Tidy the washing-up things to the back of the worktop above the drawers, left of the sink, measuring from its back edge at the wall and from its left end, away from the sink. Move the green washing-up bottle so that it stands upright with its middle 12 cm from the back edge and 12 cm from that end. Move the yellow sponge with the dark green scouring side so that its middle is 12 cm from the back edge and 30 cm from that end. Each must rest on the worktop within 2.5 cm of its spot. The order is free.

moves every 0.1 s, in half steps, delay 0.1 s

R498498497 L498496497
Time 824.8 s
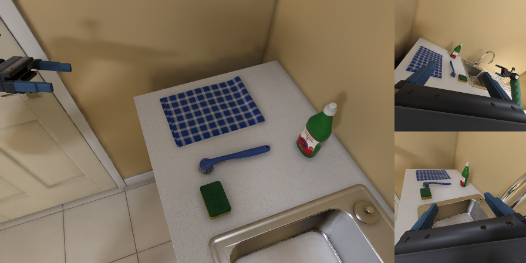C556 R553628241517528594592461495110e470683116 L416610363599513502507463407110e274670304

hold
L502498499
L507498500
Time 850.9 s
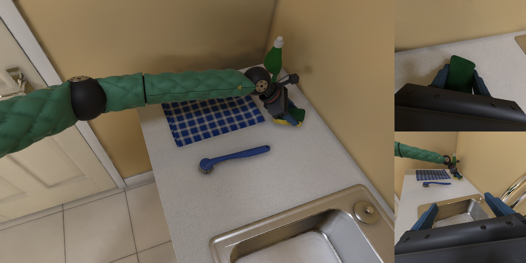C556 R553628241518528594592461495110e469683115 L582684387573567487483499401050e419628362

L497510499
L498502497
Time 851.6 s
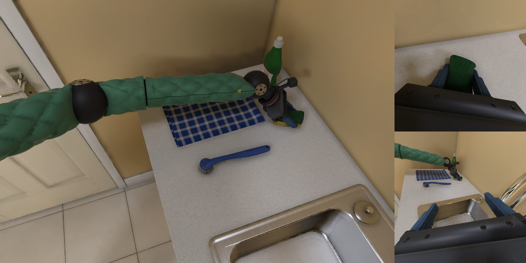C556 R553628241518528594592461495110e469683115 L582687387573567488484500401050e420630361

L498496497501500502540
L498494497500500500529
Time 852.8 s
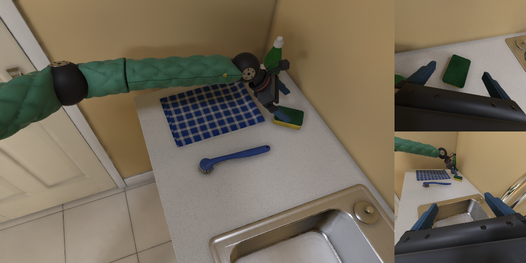C556 R553628241518528594592461495110e469683115 L570669389573567488484500401110e405623372

L479482500
hold
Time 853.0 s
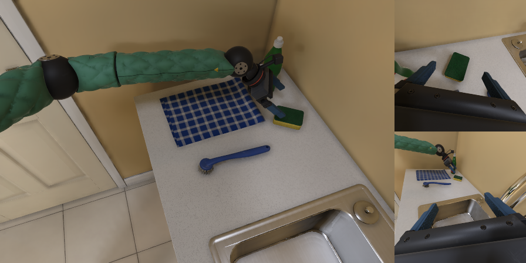C556 R553627241518528594592461495110e469683115 L566665390573567488484500401110e400621375

R500498496 L498496497
hold
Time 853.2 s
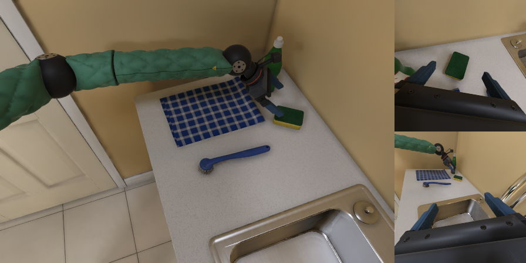C556 R553628241518528594592461495110e469683115 L565664390573567488484500401110e399621375

hold
R496496498
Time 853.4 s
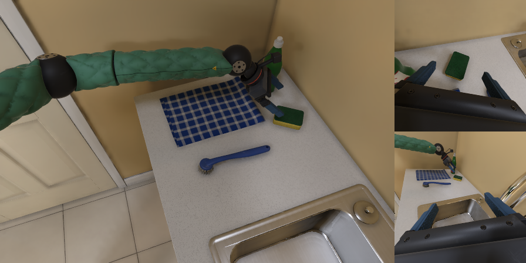C556 R553628241517528594592461495110e469683115 L565665390573567488484500401110e399621376

L498494497
hold
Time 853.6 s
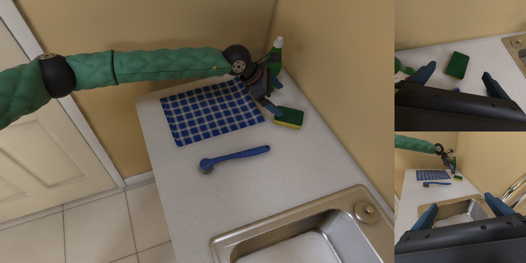C556 R553628241518528594592461495110e469683115 L565664390573567488484500401110e399621376

hold
hold
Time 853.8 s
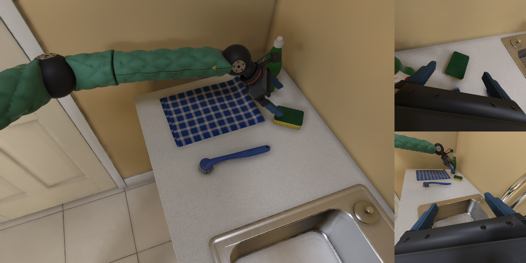C556 R553628241518528594592461495110e469683115 L565664390573567488484500401110e399621376

hold
hold
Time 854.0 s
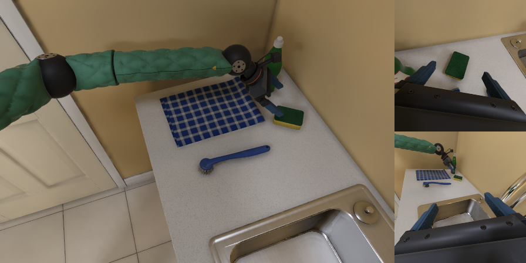C556 R553628241518528594592461495110e469683115 L565664390573567488484500401110e399621376

hold
hold
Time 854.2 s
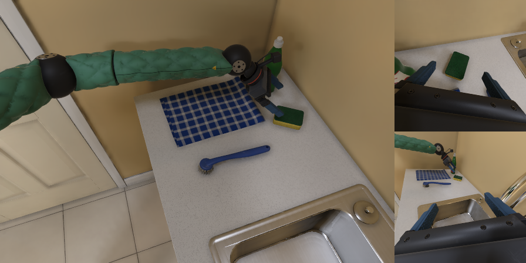C556 R553628241518528594592461495110e469683115 L565664390573567488484500401110e399621376

hold
hold
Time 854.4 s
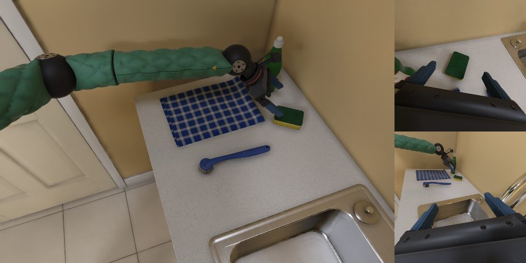C556 R553628241518528594592461495110e469683115 L565664390573567488484500401110e399621376

done
